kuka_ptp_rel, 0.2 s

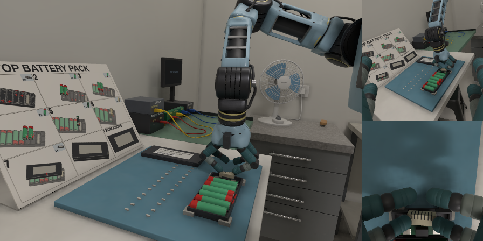R joints 112 12 -131 107 -72 62 98, 380 -82 27, -7 -20 -98, -95 32 0, 8, tips 19 -13 106, 19 11 105, -19 18 108, -19 -20 110. L joints 46 127 -73 119 17 77 135, 311 329 289, 35 -94 -7, -91 -32 -26, 112, tips 19 66 131, 19 -66 131, -19 -66 131, -19 66 131. Torso joints 705. Base. Camera 474 488 276, 5 -97 -22, -100 -6 4

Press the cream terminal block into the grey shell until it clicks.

R: PTP_REL {A1 -0.42, A2 -0.12, A3 -0.20, A4 -0.27, A5 -0.10, A6 -0.29, A7 0.38}
R: GRIP(7.3)
L: PTP_REL {A1 0.02, A2 0.07, A3 -0.03, A4 0.04, A5 0.01, A6 0.03, A7 -0.02}
